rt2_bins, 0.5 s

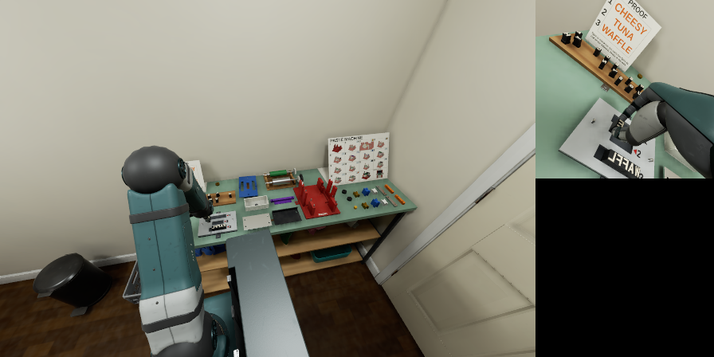R 63 -506 67, 6 -1 -100, -12 -99 0, 5, tips 15 32 124, 15 60 126, 6 44 71. Base. Head -105 41. Camera -82 92 797, -20 -73 -66, -97 26 0

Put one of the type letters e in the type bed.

0 129 137 126 140 131 131 255 128 128 128 128 128 128 128 128 128 128 128 128 128 128
